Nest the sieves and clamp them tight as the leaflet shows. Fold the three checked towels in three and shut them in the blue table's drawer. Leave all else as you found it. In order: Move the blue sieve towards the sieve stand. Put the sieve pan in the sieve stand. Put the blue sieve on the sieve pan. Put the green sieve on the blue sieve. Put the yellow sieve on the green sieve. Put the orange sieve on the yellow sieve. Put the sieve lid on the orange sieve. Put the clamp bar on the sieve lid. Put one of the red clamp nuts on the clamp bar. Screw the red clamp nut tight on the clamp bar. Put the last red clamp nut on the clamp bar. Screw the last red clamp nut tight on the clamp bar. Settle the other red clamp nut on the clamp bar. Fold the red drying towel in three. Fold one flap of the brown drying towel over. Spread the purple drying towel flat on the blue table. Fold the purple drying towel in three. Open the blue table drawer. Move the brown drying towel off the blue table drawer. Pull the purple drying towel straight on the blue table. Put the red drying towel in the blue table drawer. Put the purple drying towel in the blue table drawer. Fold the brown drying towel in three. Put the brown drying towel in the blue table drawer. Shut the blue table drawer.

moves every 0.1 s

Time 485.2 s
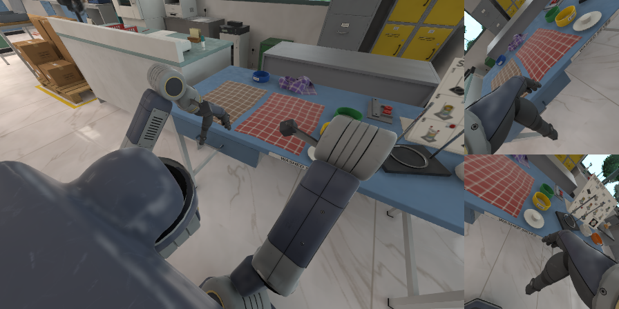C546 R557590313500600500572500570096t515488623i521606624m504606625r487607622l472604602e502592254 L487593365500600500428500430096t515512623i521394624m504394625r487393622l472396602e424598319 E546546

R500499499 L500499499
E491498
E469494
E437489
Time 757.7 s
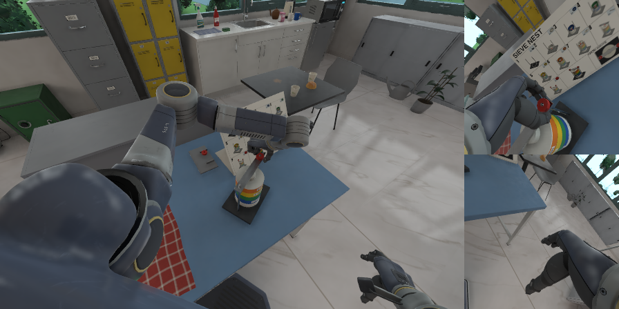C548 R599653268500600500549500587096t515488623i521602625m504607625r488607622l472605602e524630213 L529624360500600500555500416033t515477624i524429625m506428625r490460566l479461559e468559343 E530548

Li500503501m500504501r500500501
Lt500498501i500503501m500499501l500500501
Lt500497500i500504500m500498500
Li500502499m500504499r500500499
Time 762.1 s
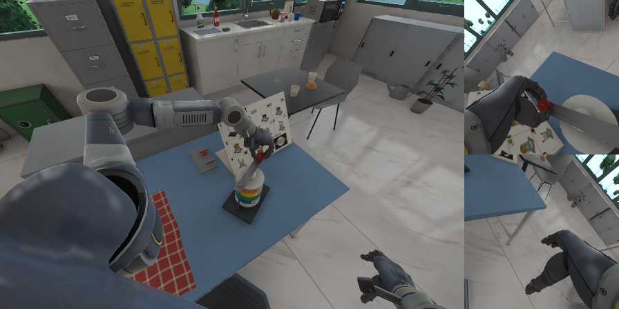C548 R599653268500600500549500587096t515488623i521602625m504607625r488607622l472605602e525630213 L528624360500600499402500480024t515472624i524434626m507432626r490457556l478458551e428560335 E530548

L499499500500525500500e507519503
L499499500501525500500
L499499500501524500500
L499499500500522500500
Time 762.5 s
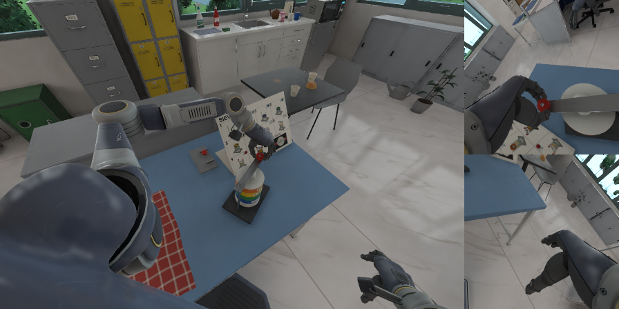C548 R599653268500600500549500587096t515488623i521602625m504607625r488607622l472605602e525631213 L528624360500600499401500513023t516472624i524434625m506432625r490457556l478458551e432568337 E530548

L499499500500517500500
L500499500501511500500e510500504
L500499500501506500500t499484496i499509498m501510497
Lt499482495i499510498
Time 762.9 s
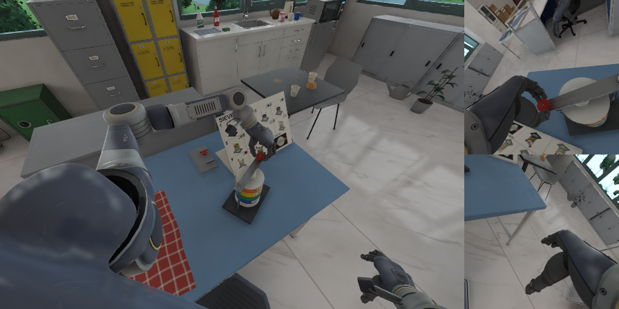C548 R599653268500600500549500587096t515488623i521602625m504607625r488607622l472605602e525631213 L528624360500600499406501535023t516472624i524434625m506432625r490457556l478458551e436569338 E530548

hold
Lt499485496i498508498m500509497
Lt499488497i498506498m500508497
L499499499500501500500t499487496i498507498
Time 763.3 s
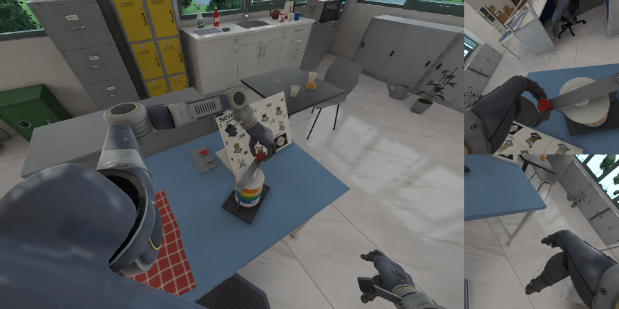C548 R599653268500600500549500587096t515488623i521602625m504607625r488607622l472605602e525631214 L528623360500600499406501535024t515472624i524434626m507432626r490457556l478458551e436569338 E530548

L499499500500504500500t499486496i499508498m499509497
L500499500500508501500t499485496
L500499500501514501500
L500499500501519500500
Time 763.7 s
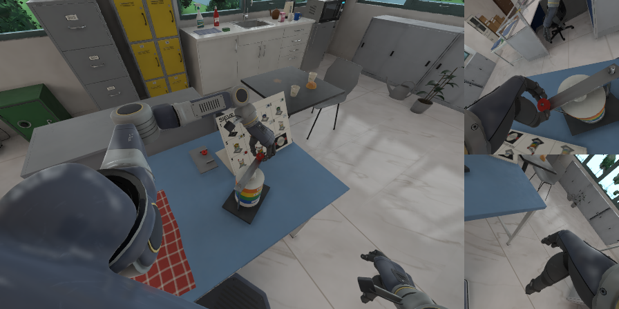C548 R599653268500600500549500587096t515488623i521602625m504607625r488607622l472605602e525631214 L528623360500600500413500550024t515472624i524434626m506432626r490457556l478458551e439570339 E530548

L500499500500523500500e523501506
L500499500500525500500t499486496
L500499500500525500500
L500499500500525500500e528494505
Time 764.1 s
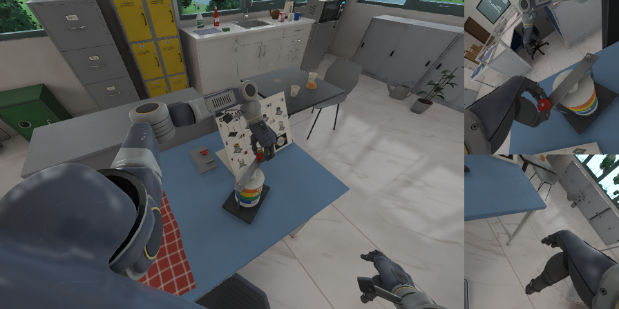C548 R599653268500600500549500587096t515488623i521602625m504607625r488607622l472605602e525630213 L528624360500600499436501577024t515472624i524434626m506432626r490457556l478458551e449571341 E530548

L500499500501525500500
L500499500501524500500t499487496
L500499500500522500500
L500499500500517501500
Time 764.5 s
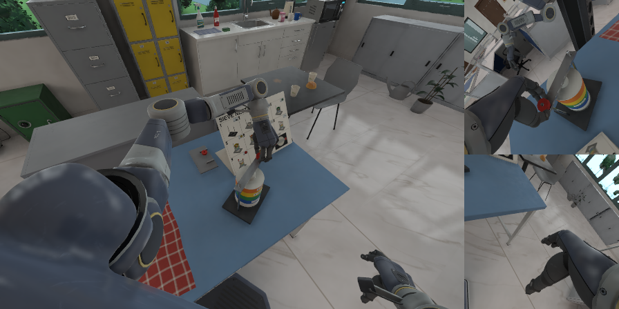C548 R599653268500600500549500587096t515488623i521602625m504607625r488607622l472605602e525631213 L528623360500600499465501594024t515472624i524434626m506432626r490457556l478458551e460569343 E530548

L500499500501511501500
L500499500501506500500
hold
L500499499500501500500
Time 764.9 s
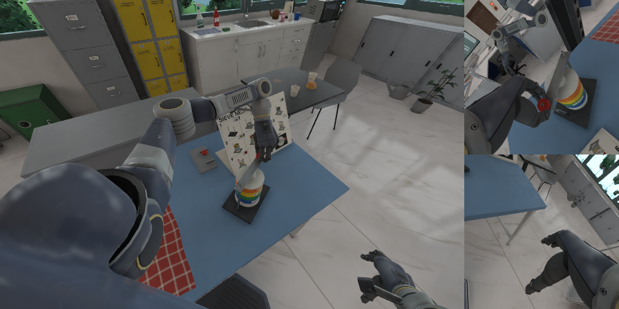C548 R599653268500600500549500587096t515488623i521602625m504607625r488607622l472605602e525631214 L528623360500600499473501596024t515472624i524434626m506432626r490457556l478458551e464569343 E530548

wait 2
Lt499493499i499504499m500505499
Lt499500500i500501500m500501500
Lt500501500i500498500m500499500
Lt500502500i500497500m500497500
Lt500503500i500496500m500496500
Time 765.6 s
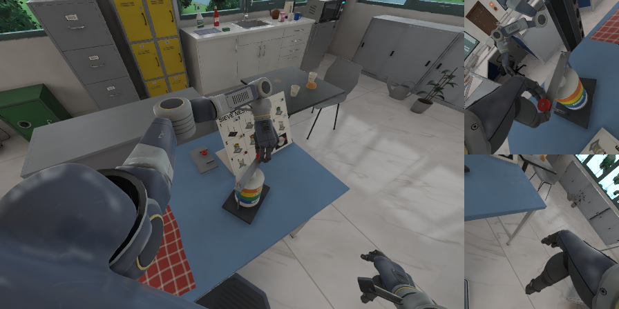C548 R599653268500600500549500587096t515488623i521602625m504607625r488607622l472605602e525631213 L528623360500600499473501596029t515474624i524431626m506429626r490457556l478458551e464568343 E530548

Lt500508500i500492500m500492500r500501502l500501501
Lt500508500i500493500m500495500r500503503l501502505
Lm500497499r500502506l500501503
Lr500501504l501501505
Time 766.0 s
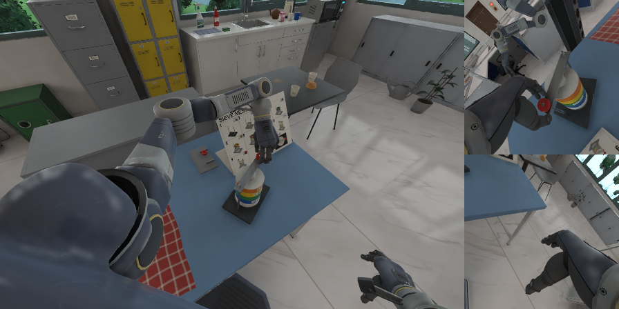C548 R599653268500600500549500587096t515488623i521602625m504607625r488607622l472605602e525630213 L528623360500600499473501596043t515482624i524424626m506424626r490460559l478459554e464568343 E530548

Li499500500l500500503
Lr500500502
Lr500500502l500500502
Lr500500502
Lr500500502
Lr500500502
L500498499r500500502l501501501
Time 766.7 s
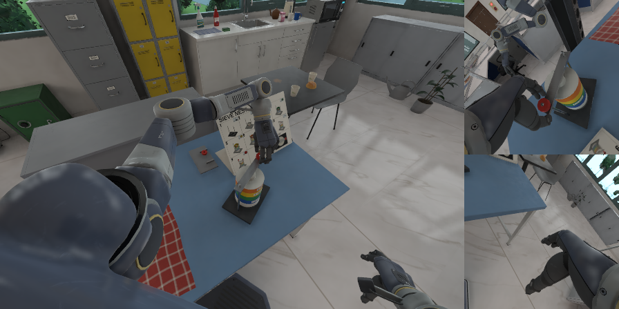C548 R599653268500600500549500587096t515488623i521602625m504607625r488607622l472605602e525630213 L528623360500600499473501596044t515482624i523424626m506423625r490460565l478460559e464568343 E530548

L500496499
L499492499
L498488499501499500500
L496485499501497500500e494492501
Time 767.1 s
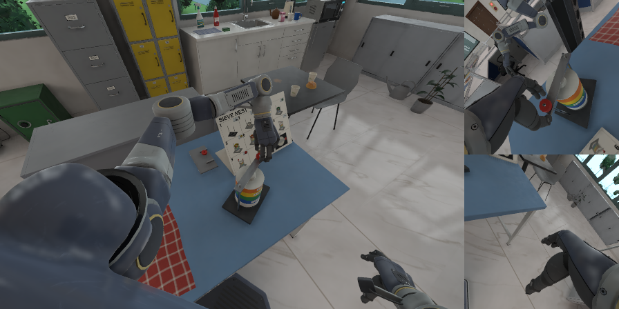C548 R599653268500600500549500587096t515488623i521602625m504607625r488607622l472605602e524630213 L527620360500600500473500596044t515482624i523424626m506423625r490460566l479461560e463567343 E530548

L492485499500495500500e489490501
L488487500500491500500
L484491502500488500500
L481493503500486500500
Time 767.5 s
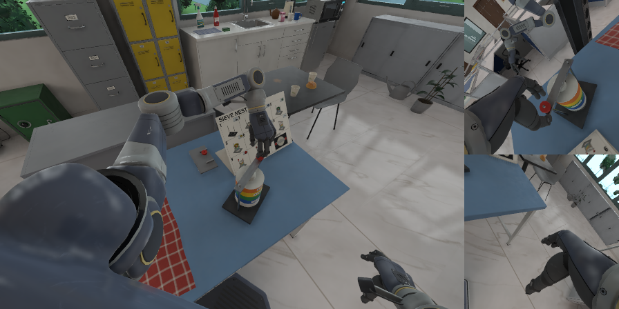C548 R599653268500600500549500587096t515488623i521602625m504607625r488607622l472605602e525631213 L523615361500600500461500592044t515482624i523424626m506423625r490460566l479461560e455564343 E530548

L479495503500484500500
L478496503500483500500
L478497503500483500500
L479497503500483500500e470500491
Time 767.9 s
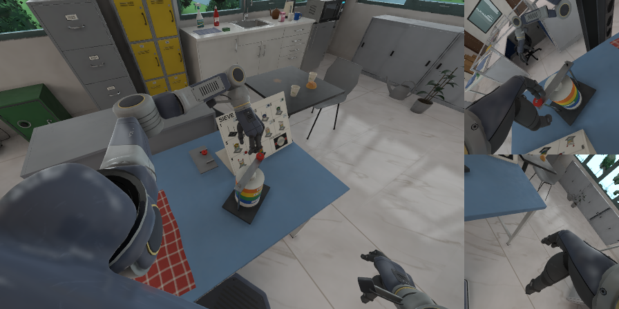C548 R599653268500600500549500587096t515488623i521602625m504607625r488607622l472605602e525631213 L515614363500600500442500581044t515482624i523424626m506423625r490460566l479461560e441565340 E530548

L479497503500483500500e471498490
L479497503500483500500e472499489
L479497503500484500500e472499487
L478498503501484500500
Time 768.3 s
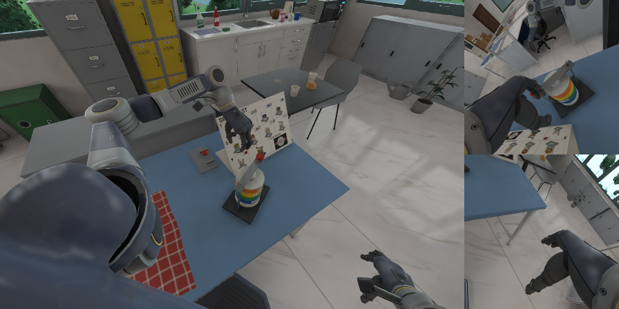C548 R599653268500600500549500587096t515488623i521602625m504607625r488607622l472605602e525630213 L504613365500600500421500562044t515482624i523424626m506423625r490460566l479461560e428565335 E530548

L478500504501483500500
L479503506500483500500
L478506508500483500500
L478509508500483500500e480502485
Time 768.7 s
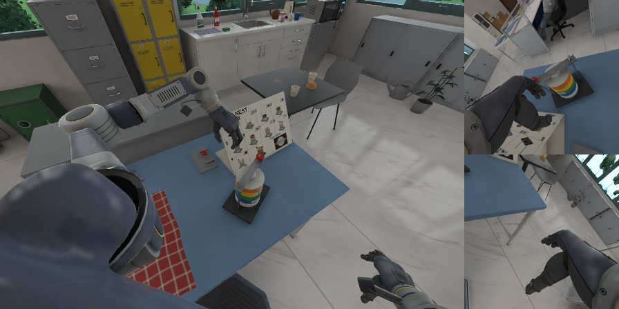C548 R599653268500600500549500587096t515488623i521602625m504607625r488607622l472605602e525631213 L495614368500600500408500539044t515482624i523424626m506423625r490460566l479461560e417566328 E530548

L478511509500484500500
L478511509500484500500
L478511509500483500500
L478511509501483500500
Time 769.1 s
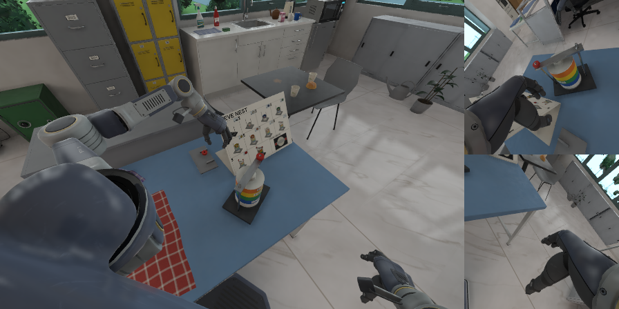C548 R599653268500600500549500587096t515488623i521602625m504607625r488607622l472605602e525630213 L485619373500600500401500515044t515482624i523424626m506423625r490460566l479461560e410569322 E530548

L478511509501483500500e486504485
L478511509500483500500e488501487
L478511510500484500500e489501487
L479513512500484500500
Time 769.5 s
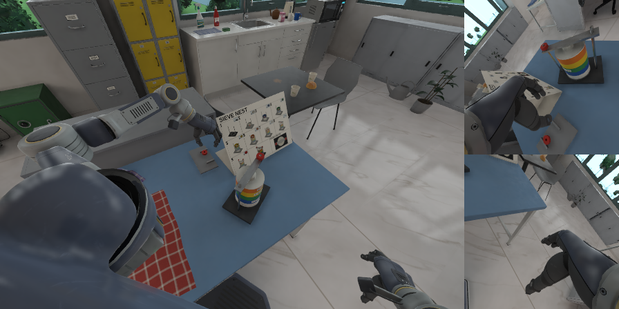C548 R599653268500600500549500587096t515488623i521602625m504607625r488607622l472605602e525631213 L476624377500600500400500492044t515482624i523424626m506423625r490460566l479461560e404570315 E530548

L480516515500484500500
L481521519501485500500
L484525524501485500500
L486528529500486501500e509511507
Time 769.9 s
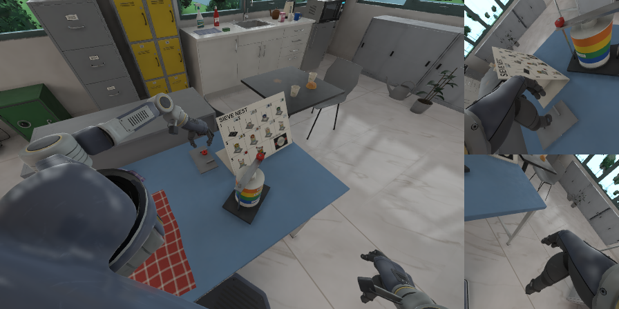C548 R600653268500600500549500587096t515488623i521602625m504607625r488607622l472605602e525631214 L467634387500600500406500466044t515482624i523424626m506423625r490460566l479461560e404575314 E530548

L487530532500487501500e514511513
L489531532501489500500e517514514
L492530529501490500500
L496528525501493500500
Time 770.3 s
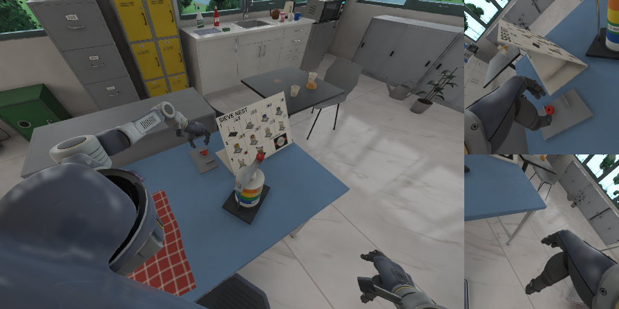C548 R599653268500600500549500587096t515488623i521602625m504607625r488607622l472605602e525631213 L462648400500600500413500450044t515482624i523424626m506423625r490460566l479461560e411581319 E530548

L500527521501496500500
L503525517501498501500
L504523513
L503520508
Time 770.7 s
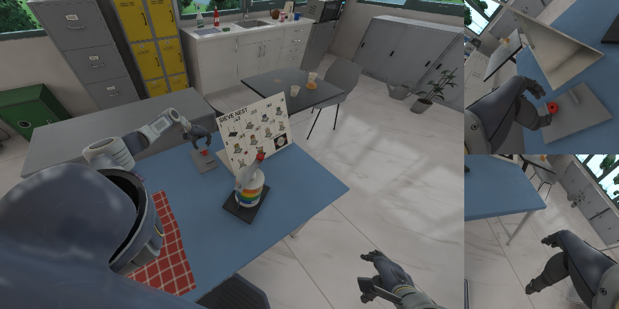C548 R599653268500600500549500587096t515488623i521602625m504607625r488607622l472605602e525630213 L462660409500600500415500447044t515482624i523424626m506423625r490460566l479461560e421588325 E530548

L502516504
L501511501
L501506500
L501502499
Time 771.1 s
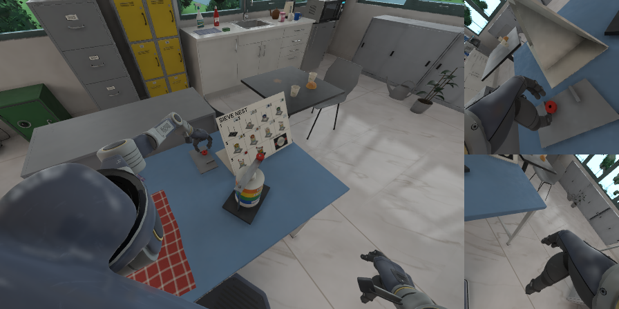C548 R599653268500600500549500587096t515488623i521602625m504607625r488607622l472605602e525630213 L462665410500600500415500447044t515482624i523424626m506423625r490460566l479461560e426591327 E530548

hold
hold
hold
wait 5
L500501498
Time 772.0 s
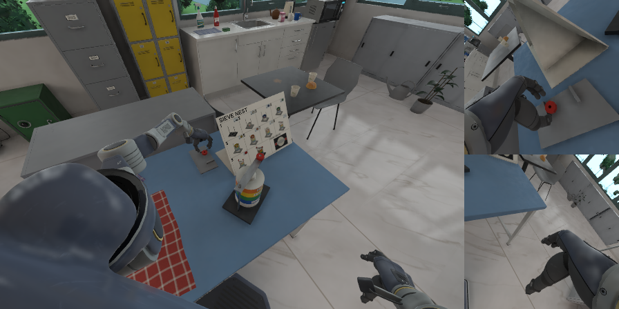C548 R599653268500600500549500587096t515488623i521602625m504607625r488607622l472605602e525630213 L463666410500600501415500447044t515482624i523424626m506423625r490460566l479461560e426591327 E530548

L500505498
L501508498
L501509498
L501509497500499499500
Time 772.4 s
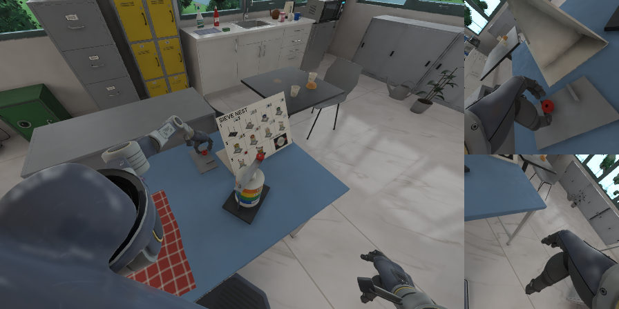C548 R599653268500600500549500587096t515488623i521602625m504607625r488607622l472605602e525630213 L463670410500600500416500446044t515482624i523424626m506423625r490460566l479461560e427592327 E530548

L500509497
L500508498500500500500
L500505499
L501503499m501500500
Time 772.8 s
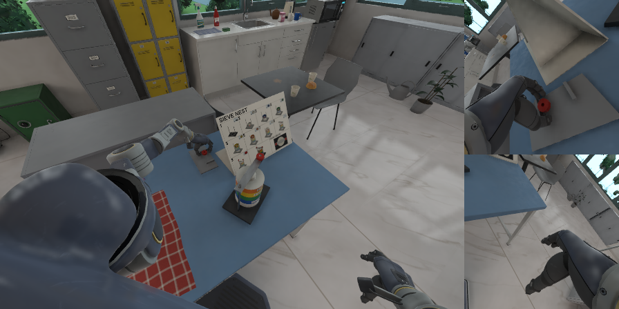C548 R599653268500600500549500587096t515488623i521602625m504607625r488607622l472605602e525630213 L462673410500600500416500446044t515482624i523424626m506423625r490460566l479461560e430594327 E530548

hold
hold
hold
Lt500492500i500510500m500508500
Lt500488500i500512499m500512500
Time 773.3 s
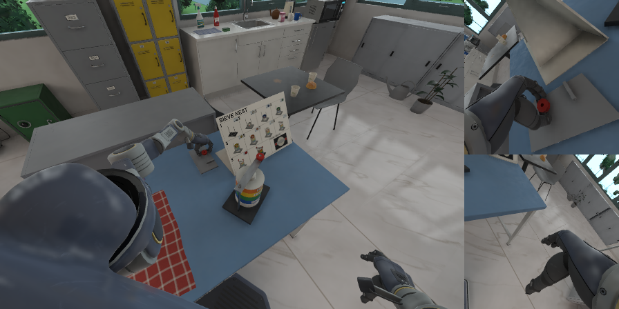C548 R599653268500600500549500587096t515488623i521602625m504607625r488607622l472605602e525630213 L463673410500600500416500446040t515481624i524426626m507425625r490460566l479461560e430595327 E530548

Li500507499
Lt500496500i500504500
Lt500497499i500503500m499501499
Lt501489497i499506499m499505498r500500497l500500498
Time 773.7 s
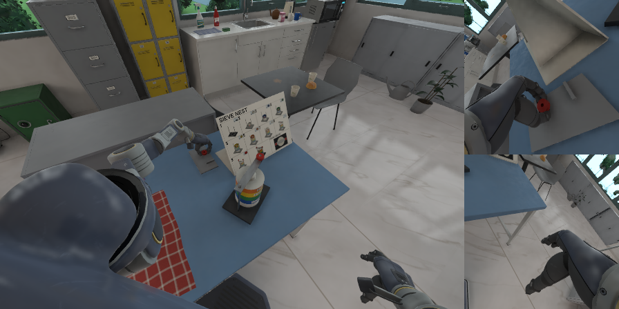C548 R599653268500600500549500587096t515488623i521602625m504607625r488607622l472605602e525630213 L463673410500600500416500446026t515474625i524434626m506433625r490460566l479461559e430595327 E530548

Lt502481494i499509497m499508496
Lm500509497r500500497l501500497
Lt501481495i499511497m500510497r500500497
Lr500500497l501500498
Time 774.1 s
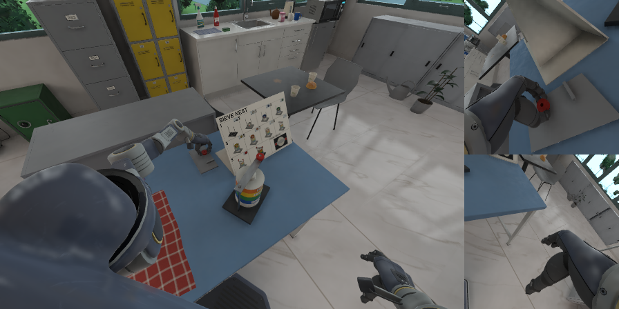C548 R599653268500600500549500587096t515488623i521602625m504607625r488607622l472605602e525630213 L463673410500600500416500446023t515473624i524435625m506433625r490460562l479461556e430595327 E530548

Lt501481494r500500497l500500498
Lt502481494i498509497r500500497l500500498
Lt502483495i498508498m500508497l500500498
L500498498t501486496i499507498r500499498l500499498
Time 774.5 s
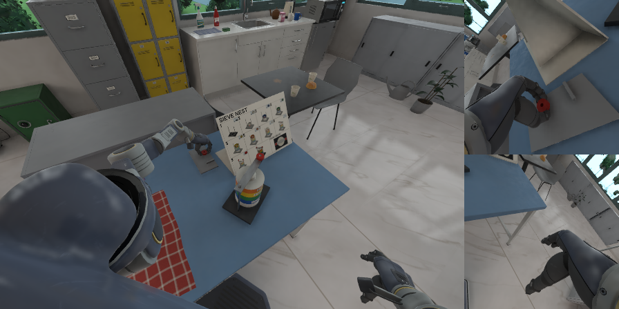C548 R599653268500600500549500587096t515488623i521602625m504607625r488607622l472605602e525630213 L463673410500600500416500446024t515473624i524435626m506433625r490460559l479461553e430595327 E530548

L500496498i499507498m500507497r500499498l500499498
L500492499t501487497e496494502
L500489499r499499499l500499499
L500484498t502485496l500499499
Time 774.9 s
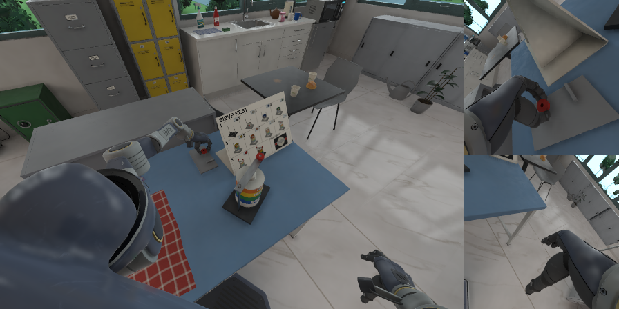C548 R599653268500600500549500587096t515488623i521602625m504607625r488607622l472605602e525631213 L463670410500600500416500446024t515474624i524436625m507434625r490459557l478459552e428593327 E530548

L499479495500499500500
L498472491500498500500t502484496i499507498m499507498r500498499l500499499
L497466485500496500500e470482487
L497462480500494500500e466476484
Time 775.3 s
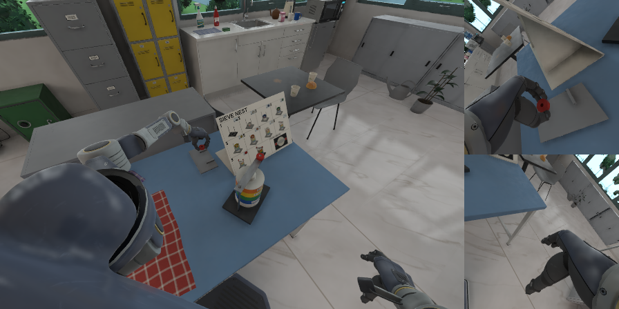C548 R599653268500600500549500587096t515488623i521602625m504607625r488607622l472605602e525631213 L461658405500600500418500442024t515473624i524435625m506433625r490457556l478458551e418587322 E530548

L498460476499492500500
L501461472499490500500
L505463470500487500500
L509466468500485500500e479460484
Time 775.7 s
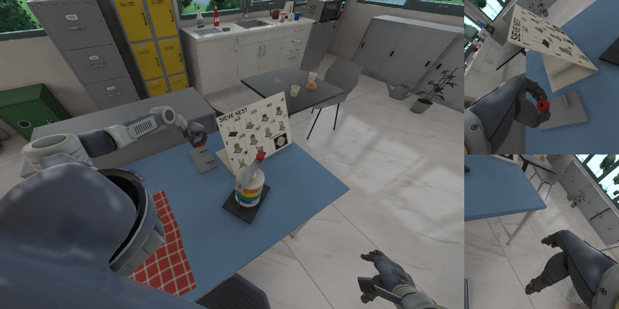C548 R600653268500600500549500587096t515488623i521602625m504607625r488607622l472605602e525631213 L462641394499600501430500429024t515473624i524435625m506433625r490457556l478458551e404574314 E530548

L512467467499484499500e484455486
L513468466499484499500e489453487
L513469466500483499500t501486496
L514470467500482500500
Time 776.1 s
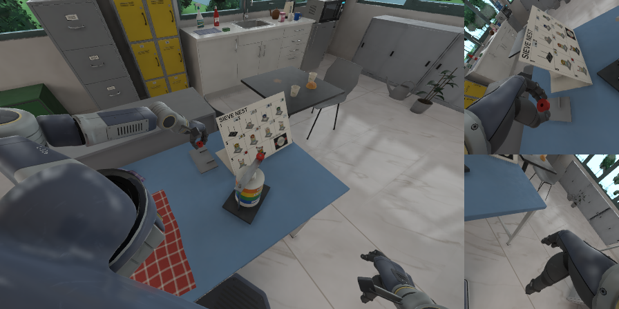C548 R599653268500600500549500587096t515488623i521602625m504607625r488607622l472605602e525631213 L467628380500600501449500414024t515473624i524435625m506433625r490457556l478458551e399554308 E530548

L514471467499483500500
L516475468499483499500
L517479470499482499500t502484496i498508498
L519483471499482500500
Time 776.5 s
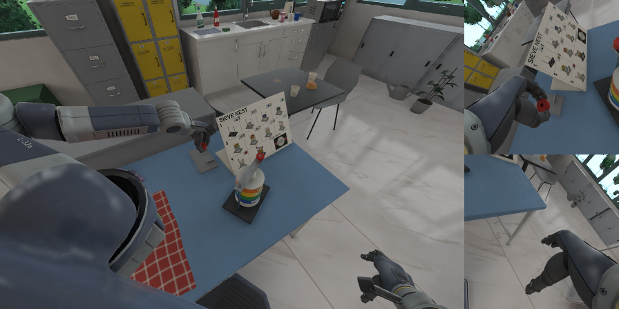C548 R599653268500600500549500587096t515488623i521602625m504607625r488607622l472605602e525631214 L474618367500600500473500404024t515473624i523435625m506433625r490457556l478458551e399544306 E530548

L521487472500483500500e510503516
L523490473500483500500e512510523
L523491474499483500500e520505529
L523492474499483500500
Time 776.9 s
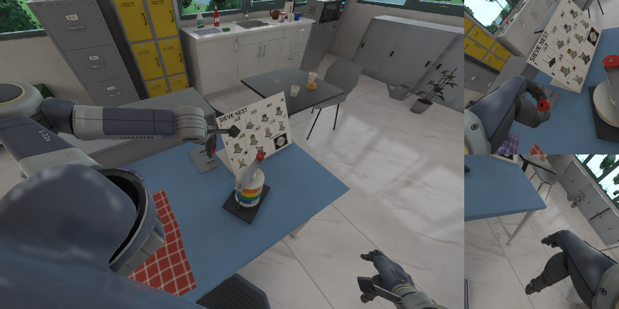C548 R599653268500600500549500587096t515488623i521602625m504607625r488607622l472605602e525631214 L482614357500600500495500400024t515473624i523435626m506433625r490457556l478458551e405546315 E530548

L523492473500483500500e532508535
L522492473500483500500t501485496e536512535
L522493473500482500500
L521495474500483500500
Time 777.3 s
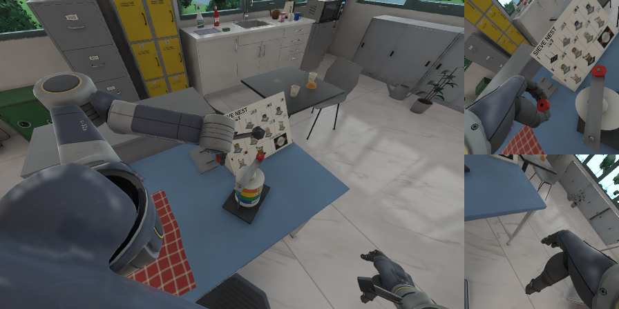C548 R599653268500600500549500587096t515488623i521602625m504607625r488607622l472605602e525631213 L493610344500600501524501403024t515473624i523435626m506433625r490457556l478458551e421548330 E530548

L521497475499483500500e550495526
L521499476499483501500e554487521
L520501477500483501500e554482515
L519503478500484500500e549483509
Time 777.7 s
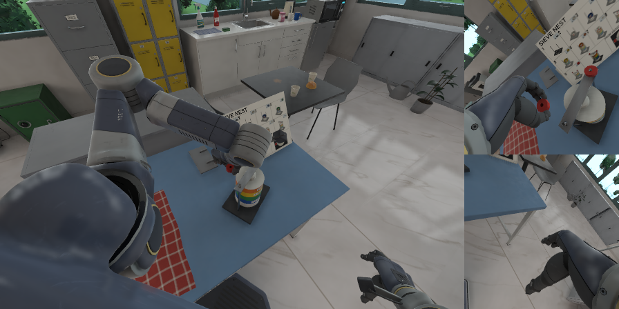C548 R599653268500600500549500587096t515488623i521602625m504607625r488607622l472605602e525631213 L501611335500600500547500412024t515473624i523435626m506433625r490457556l478458551e443544339 E530548

L517504480500484500500e544485505
L514505483500486500500e538488501
L512506487500489500500e530489499
L508507490499493499500e521494498
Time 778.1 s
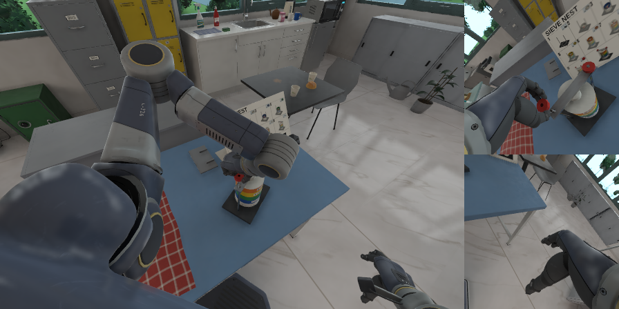C548 R599653268500600500549500587096t515488623i521602625m504607625r488607622l472605602e525631214 L507613328500600500563501422024t515473624i523435626m506433625r490457556l478458551e460538340 E530548

L504507494499496499500e512499499
L502506497500498500500t500485496m501508497e507503501
L500504498
L499502499
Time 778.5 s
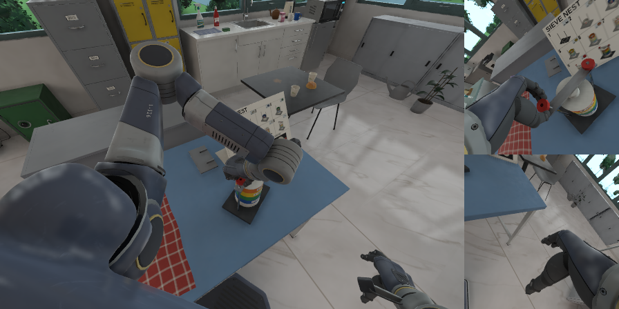C548 R599653268500600500549500587096t515488623i521602625m504607625r488607622l472605602e525631213 L508616327500600500565500424024t514473624i523435626m507433625r490457556l478458551e464538340 E530548

hold
L500500499
hold
Lt501486497i499507498m499507498
hold
